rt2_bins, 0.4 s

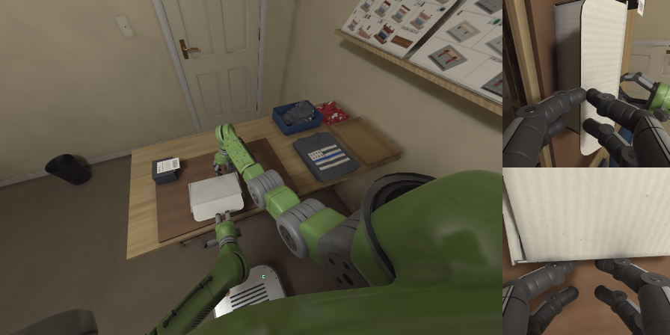R 629 -54 861, 0 17 -99, -1 99 17, 18, tips 19 -17 147, 18 17 146, -18 17 147, -18 -17 146. L 370 2 913, 82 -3 -57, 57 -2 82, 0, tips 18 6 147, 18 -7 147, -18 -30 147, -18 4 147. Base. Camera 102 -23 1588, 56 -19 -81, -33 -94 0

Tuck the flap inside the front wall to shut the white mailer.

0 128 128 128 128 128 128 218 128 128 128 128 128 128 128 128 128 128 128 128 128 128 124 127 126 128 255 128 128 128 128 128 128 128 133 128 128 128 128 128 128 128
